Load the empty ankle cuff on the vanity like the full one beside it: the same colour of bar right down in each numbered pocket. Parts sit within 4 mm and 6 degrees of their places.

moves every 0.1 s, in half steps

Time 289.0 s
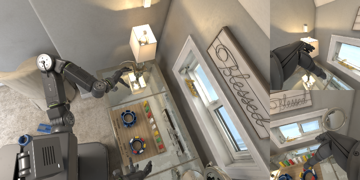C564 R522726258520559578598492481080t513490603i518589604m503590605r489590602l476588586e489706153 L507713367578562511491529405081t513510603i518411604m503410605r489410602l476412586e404690374

R498500499 L498498499
B498504505
B494514519
R495498502 B488527537
B483539553
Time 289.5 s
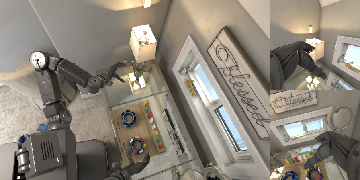C564 R518727271514559580599492488080t513490603i518589604m503590605r489590602l476588586e491706162 L496713379576562517498529404081t513510603i518411604m503410605r489410602l476412586e394690378

B479546562
B478548565
B480544560
B484536549
L505496487 B489524533
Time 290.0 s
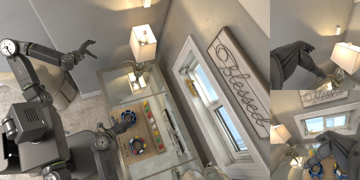C564 R496726316498559580599492509080t513490603i518589604m503590605r489590602l476588586e494706202 L452714417572562532518528406081t513510603i518411604m503410605r489410602l476412586e354690393

B495510515
hold
hold
hold
hold
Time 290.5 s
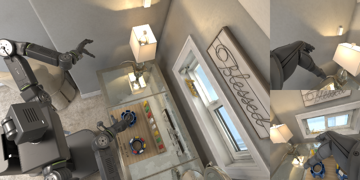C564 R497727316496559581599492510080t513490603i518589604m503590605r489590602l476588586e494706207 L451713416571562533519529406081t513510603i518411604m503410605r489410602l476412586e349690394

hold
hold
hold
hold
hold
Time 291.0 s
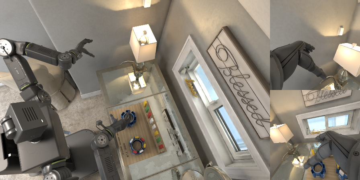C564 R496726317497559581599492510080t513490603i518589604m503590605r489590602l476588586e494706207 L450713417571562533519529406081t513510603i518411604m503410605r489410602l476412586e349690394

hold
hold
hold
Ri501500500r500493501l500499501
Rm501500500r500468497l501483506
Ri502500500m502500500r501447476l505456499
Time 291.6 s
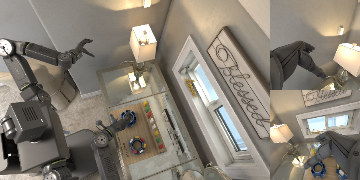C564 R496726317497559581599492510080t513490603i518589604m503590605r489580603l477584588e494706207 L450713417571562533519529406081t513510603i518411604m503410605r489410602l476412586e349690394

Rr502454458l506447476
Rr502475461l504463460
Rr500496477l501487466
Rr500499493l500501485
Rr500500495l501501495
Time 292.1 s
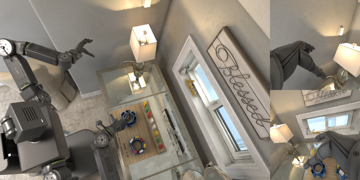C564 R496726317497559581599492510080t513489603i520589604m505590605r491534559l482533552e494706207 L450713417571562533519529406081t513510603i518411604m503410605r489410602l476412586e349690394

R509506500498498499500t500505501i500492501m500494500l501500498
R528520503494496499500t500511501i500486501m500489500
R552538509487494500500t500511501i500486501m500488500l500500499
R574554514482492500500t500513500i500489500m500488500
R590566518478490500500t500512500i500489500m500488500
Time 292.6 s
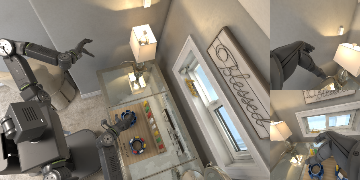C564 R502731319494564577599492514061t513501605i520574606m505577605r492534556l482533550e495708207 L450713417571562533519529406081t513510603i518411604m503410605r489410602l476412586e349690394

R601576519474488498500t500512500i500489500m500488500
R608580518473486499500t500513500i500490500m500488500e515514531
R611584520471486498500t500506500i500498500m500498500r500500499e518508543
R615584522471486498500t501519496i499492498m500492498r500500498l500500498e519504553
R615584522471486498500t500501500i500498500m500497500r500500499l500499500e521506563
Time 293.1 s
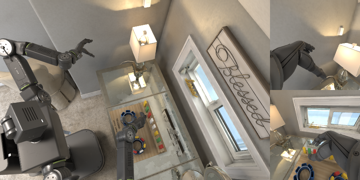C564 R523748323487577563597496524032t513518604i520562605m505564605r492534555l482533550e498711214 L450713417571562533519529406081t513510603i518411604m503410605r489410602l476412586e349690394

R613588521472486497500t500506499i500494499m500495499l501500500e522512570
R610590519474488498500t501517495i499490498m500489497r500501498l500500499
R601598519479490498500t500497500i500502500m500500501r500500501l500500501
R589604515t500493501m500503501l500500501
R570608512t499487503
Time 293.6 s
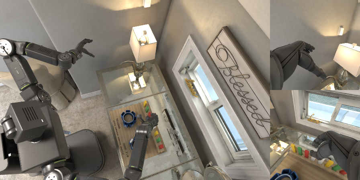C564 R544767327483586548594501533021t513524603i519558605m505558605r492534555l482533550e502716228 L450714417571562533519529406081t513510603i518411604m503410605r489410602l476412586e349690393

R553606507
R534596504499500497500
R520582501
R509560500
hold
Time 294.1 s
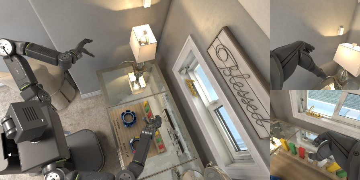C564 R551785328483587547594500534030t512518604i520561605m505561605r492534556l482533550e503726235 L450713417571562533519529406081t513510603i518411604m503410605r489410602l476412586e349690393

hold
hold
R497500496
hold
R497502496t500503500i500498500m500498500
R497512496t500505500i500496500m500496500
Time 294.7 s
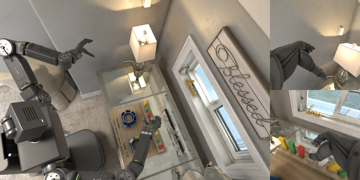C564 R551787328483587547594500533029t513518604i519560605m505561605r492534556l482533550e503727235 L450713417571562533519529406081t513510603i518411604m503410605r489410602l476412586e349690393

R498526495500502500500t500505500m500496500
R498534495t500505500i500496500m500495500
R497534496t500504500i500496500m500495500
R499526497t500504500i500496500
R498520499t500504500i500496500m500495500
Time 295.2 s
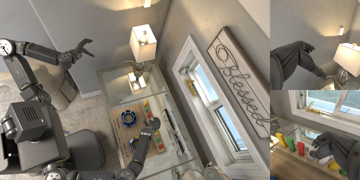C564 R551793328484587547595500533016t513526604i520554605m505553605r492534556l482533550e503730236 L450714417571562533519529406081t513510603i518411604m503410605r489410602l476412586e349690393

R498512499t500504500i500496500m500495500
R498508499t500504500i500496500m500495500
Ri500496500m500497500
Rt500501500i500499500m500499500
Rt500506498i500498499m500498499r500500499l500500499
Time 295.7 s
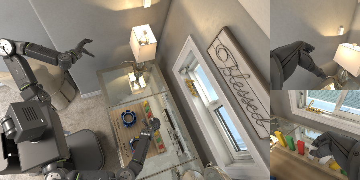C564 R552794328484587547595500532010t513528605i520550606m505550606r492533556l482533550e503731236 L450713417571562533519529406081t513510603i518411604m503410605r489410602l476412586e349690393

Rt501512496i499496498m500495497r500500498l500500498
Rt501515495i499494498m500493497r500500497l501500498
Rl501500498
Rm499493497r500500498l501500498
R497496496r500500498
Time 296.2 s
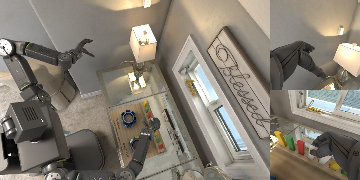C564 R552795328484587547595500532007t513529604i520550605m506549605r492533552l483533547e503731236 L450713417571562533519529406081t513510603i518411604m503410605r489410602l476412586e349690394

R497478496r500500498l500500498e501482498
R499456497
R498426499500506500500r500500498l500500498
R496404498500514500500
R489384499500526500500
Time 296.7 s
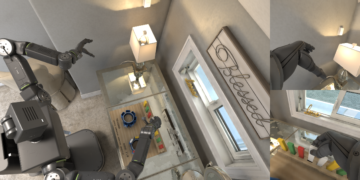C564 R552784328486587548596500528007t513529604i520550605m505549605r492533550l482533545e503726235 L450714417571562533519529406081t513510603i518411604m503410605r489410602l476412586e349690394

R477376501500538500500r500501498l500501499
R448384509500546500500
R419402516500550500500
R391432522500552500500e495452531
R373460526501552498500e494458554
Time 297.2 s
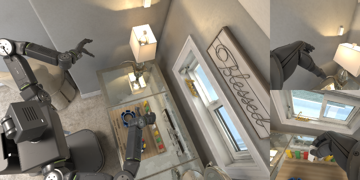C564 R542765330499587550600500501007t513529604i520550605m505549605r492534548l482534544e502714234 L450713417571562533519529406081t513510603i518411604m503410605r489410602l476412586e349690394

R362482529501552498500i499494498r500501499l500501499e488444579
R358492529500552500500e476426605
R358498529500552500500e461410626
R359500527500552500500e442408639
R369508526500550500500r499501500e426412644
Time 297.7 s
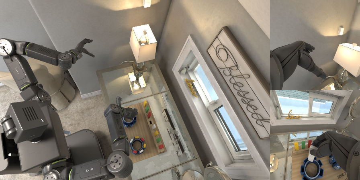C564 R515763336517586548594500466007t513529604i520550605m505549605r492535547l482535543e498700254 L450714417571562533519529406081t513510603i518411604m503410605r489410602l476412586e349690394

R385518521498546499500e417426637
R417532513497536501500e430456612
R447542506497524501500e453486581
R474534502499514502500e475502548
R489522499
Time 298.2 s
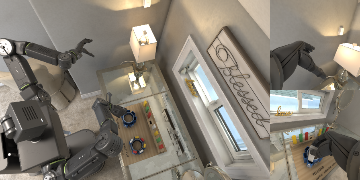C564 R499769340527587542583500445007t513529604i520550605m505549605r491536547l482535543e486691274 L450714418571562533519529406081t513510603i518411604m503410605r489410602l476412586e349690394

hold
hold
hold
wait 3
R498496495
hold
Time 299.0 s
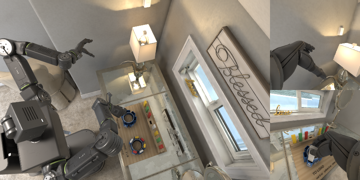C564 R499770340527587542583500445007t513529604i520550605m505549605r491536547l482535543e485692275 L450714418571562533519529406081t513510603i518411604m503410605r489410602l476412586e349690393

hold
hold
hold
R502502496500498500500
R503506495500494500500
R503514495
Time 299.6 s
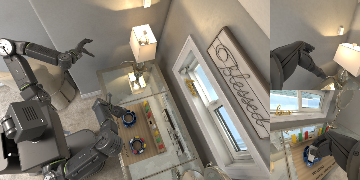C564 R499770339527587542584500445007t513529604i520550605m505549605r491536547l482535543e486692274 L450714418571562533519529406081t513510603i518411604m503410605r489410602l476412586e349690393

R502520496e511522501
R499524497e512526504
R501526498e511528506
R499526497501500498500e506524510
R499526497e507524508
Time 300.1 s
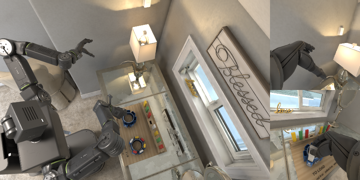C564 R500775339526587542585500447007t513529604i520550605m505549605r491536547l482535543e488696275 L450714418571562533519529406081t513510603i518411604m503410605r489410602l476412586e349690393

Re503516506
R497510496
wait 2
R499498497
hold
R499508497
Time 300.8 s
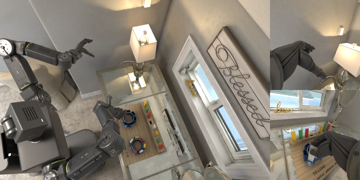C564 R499778339527587542585500447007t513529604i520550605m505549605r491536547l482535543e488698276 L450714417571562533519529406081t513510603i518411604m503410605r489410602l476412586e349690393

R496528498
R495548497
R495564497
R496566498e509554518
R496558498e509552514
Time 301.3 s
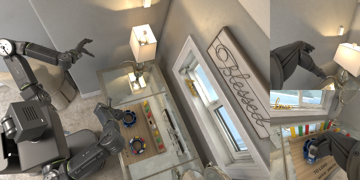C564 R499786339527587542585500447007t513529604i520550605m505549605r491536547l482535543e489704279 L450714418571562533519529406081t513510603i518411604m503410605r489410602l476412586e349690393

R497544496
R497530496
R499518497
hold
hold
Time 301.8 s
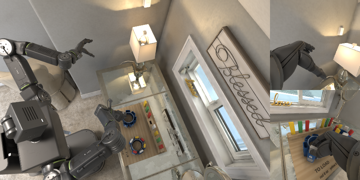C564 R499793339527587542585500447007t513529604i520550605m505549605r491536547l482535543e489710280 L450714417571562533519529406081t513510603i518411604m503410605r489410602l476412586e349690393

hold
hold
Rt501507498i500497499m500497499
R497496496t499500500i500499500m500499500
R497494496t500499500i500501500m500501500
R499490497t500499500i500502500m500502500
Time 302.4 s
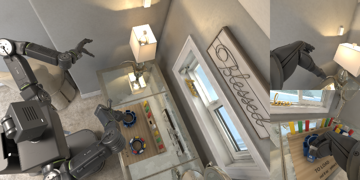C564 R499793339527587542585500447010t512527605i520551605m505550606r491536547l482535543e490710280 L450714418571562533519529406081t513510603i518411604m503410605r489410602l476412586e349690393

R499478497t500498500i500503500m500502500
R501462498500496500500t500498500i500503500m500503500
R508444493500488500500t500492500i500508500m500508500r500500501l500500502
R522434489500478500500t500492500m500509500r500498505l500499503e502432458
R551438477500468500500i500506500e511430431
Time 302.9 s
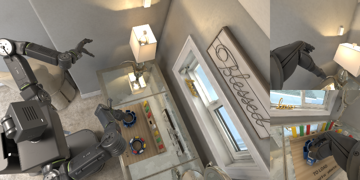C564 R500786339525587544587500451024t512521605i520558605m505558606r491535549l481535544e490704276 L450714418571562533519529406081t513510603i518411604m503410605r489410602l476412586e349690393

R579452465500460500500r500499503l501499504e530454400
R600472456500456500500r500500502l500500503e552498371
R613488449500452500500e554520359
R618496447500452500500r500500502e551544353
R621500446500452500500l501500501e540556356
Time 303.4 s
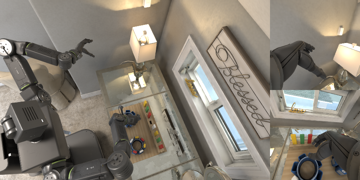C564 R520780331508587549598501482030t512518605i520560605m505561606r491534553l481534548e498701253 L450714417571562533519529406081t513510603i518411604m503410605r489410602l476412586e349690394

R620500448500452500500r500500502e529562368
R621500446501452498500e517556387
R621502446501452498500l500499501e509552410
R620504448503454499500e504540437
R608512453503458499500e504542462
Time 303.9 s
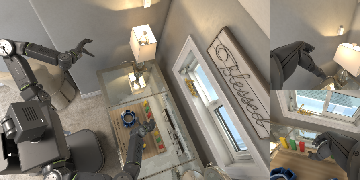C564 R543781321491587548599502515030t512518605i520561605m505561606r491534555l482533550e502711231 L450713417571562533519529406081t513510603i518411604m503410605r489410602l476412586e349690393

R595520462503462499500e505544482
R569530473504470497500
R546536481502478496500
R523530490502486496500
R510518494
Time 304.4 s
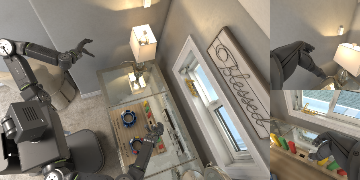C564 R555787316483587547595501532030t512518605i520561605m505561606r491534555l482533550e503719230 L450713417571562533519529406081t513510603i518411604m503410605r489410602l476412586e349690393

hold
hold
hold
hold
R498512499t501506500i500495500m500494500
R497526501
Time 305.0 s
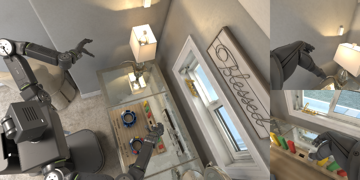C564 R555788316483587547594500533025t512521605i520558605m505558606r491534555l482533550e503720230 L450713417571562533519529406081t513510603i518411604m503410605r489410602l476412586e349690394

R497534501t500506500i500495500m500494500e503528508
R497532501t500505500i500495500m500494500e503536504
R498526499t500505500i500495500m500494500e503532504
R499520497t500505500i500495500m500494500
R499512497t500505500i500495500m500494500
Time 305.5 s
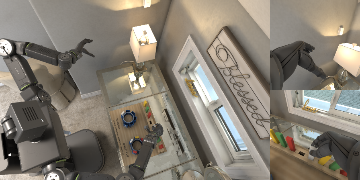C564 R555794317483587547594500533010t513528605i520551606m505550606r491534555l482533550e503725231 L450713417571562533519529406081t513510603i518411604m503410605r489410602l476412586e349690393

Rt500501500i500495500m500498499
R496504498t500504499i500499500m500497499
Rt501510497i499497499m500496498r500500499l501500499
Rt501515495i499496498m500494497r500500497l501500498
Rt501516494i499494497m499493496
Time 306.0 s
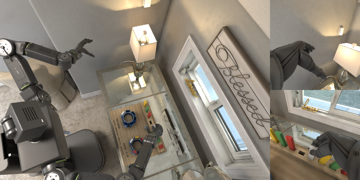C564 R555795317483587547594500533008t513529605i520550606m506549606r491534553l482533549e503726231 L450713417571562533519529406081t513510603i518411604m503410605r489410602l476412586e349690393

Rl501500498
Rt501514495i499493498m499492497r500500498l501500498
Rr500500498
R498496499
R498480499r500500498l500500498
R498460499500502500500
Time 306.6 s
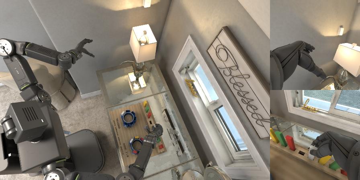C564 R555794317483587547594500533007t513529605i520550606m505549606r492534551l483533546e503725231 L450713417571562533519529406081t513510603i518411604m503410605r489410602l476412586e349690393

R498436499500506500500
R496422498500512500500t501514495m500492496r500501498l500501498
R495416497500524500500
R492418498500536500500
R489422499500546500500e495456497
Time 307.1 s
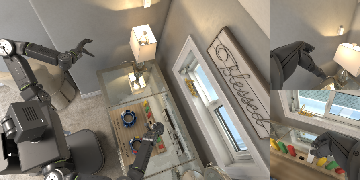C564 R555780317488587549597500522007t513529604i520549606m506549606r492534548l482534543e502718228 L450713417571562533519529406081t513510603i518411604m503410605r489410602l476412586e349690393

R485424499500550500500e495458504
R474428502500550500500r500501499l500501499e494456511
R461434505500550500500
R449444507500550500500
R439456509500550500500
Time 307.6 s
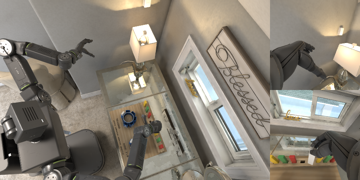C564 R550767317505587549599501488007t513530604i520549605m506549606r492535547l482535543e501709229 L450713417571562533519529406081t513510603i518411604m503410605r489410602l476412586e349690393

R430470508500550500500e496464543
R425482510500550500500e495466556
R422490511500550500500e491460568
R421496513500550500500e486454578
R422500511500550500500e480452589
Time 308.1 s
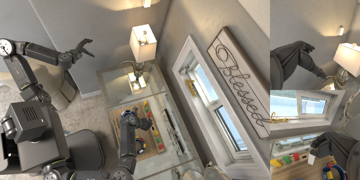C564 R537763320522586545590501456007t513530604i520549605m506549606r492535547l482535542e500702239 L450714417571562533519529406081t513510603i518411604m503410605r489410602l476412586e349690393

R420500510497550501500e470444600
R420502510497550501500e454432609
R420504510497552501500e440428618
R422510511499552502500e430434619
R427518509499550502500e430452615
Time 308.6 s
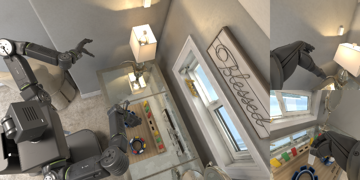C564 R522763322536586535569500428007t513530604i520549605m506549606r492535547l482535542e491689259 L450714418571562533519529406081t513510603i518411604m503410605r489410602l476412586e349690393

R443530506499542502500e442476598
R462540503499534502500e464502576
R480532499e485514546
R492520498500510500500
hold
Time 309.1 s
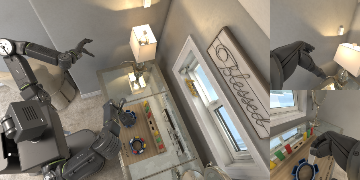C564 R515769323542587526552500415007t513530604i520549605m506549606r492535547l482535542e484687273 L450714418571562533519529406081t513510603i518411604m503410605r489410602l476412586e349690394

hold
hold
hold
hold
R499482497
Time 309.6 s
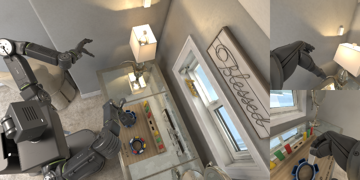C564 R515770323543587526552500415007t513530604i520549605m506549606r492535547l482535542e484687273 L450714418571562533519529406081t513510603i518411604m503410605r489410602l476412586e349690394

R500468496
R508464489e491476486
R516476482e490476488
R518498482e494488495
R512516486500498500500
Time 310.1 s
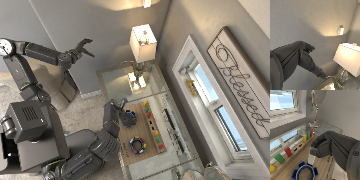C564 R517766321543587526552500415007t513530604i520549605m506549606r492535547l482535542e483684271 L450713417571562533519529406081t513510603i518411604m503410605r489410602l476412586e349690394

R505520491
R500512496
R499504497500500500500
hold
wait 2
R499504497
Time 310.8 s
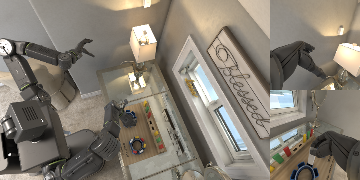C564 R518768321542587526553500415007t513530604i520549605m506549606r492535547l482535542e483685271 L450714417571562533519529406081t513510603i518411604m503410605r489410602l476412586e349690393

R499510497
R499516497
R499522497e513522505
R499524497
R499526497
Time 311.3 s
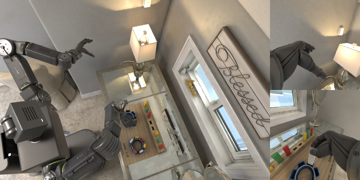C564 R518772321542587526553500415007t513530604i520549605m506549606r492535547l482535542e484687272 L450713418571562533519529406081t513510603i518411604m503410605r489410602l476412586e349690394

R496526498
R494526499e512528507
R494518499e512524504
hold
hold
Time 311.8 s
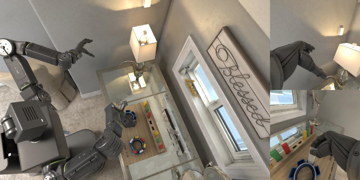C564 R517776321543587526553500415007t513530604i520549605m506549606r492535547l482535542e486691273 L450714418571562533519529406081t513510603i518411604m503410605r489410602l476412586e349690394

hold
Rt502513496i498493497r500501500
hold
R496500500
R491504504
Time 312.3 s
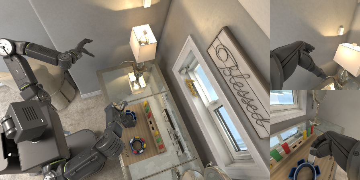C564 R517776321543587526553500415007t513529605i519548605m505548606r492536547l482535542e486692273 L450714417571562533519529406081t513510603i518411604m503410605r489410602l476412586e349690394

R487510507e503516508
R485516508
R488526505
R492538503t502515495i500495498m499493497
R496548498e511538513
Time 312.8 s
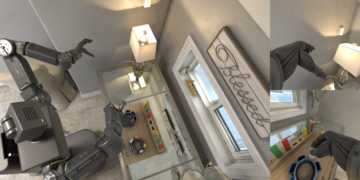C564 R515781323543587526553500415007t512529605i520548605m505549606r492536547l482535542e487695275 L450714417571562533519529406081t513510603i518411604m503410605r489410602l476412586e349690393

R496552498e514546512
R497550496e515548510
R499542497
R499532497
R498522499
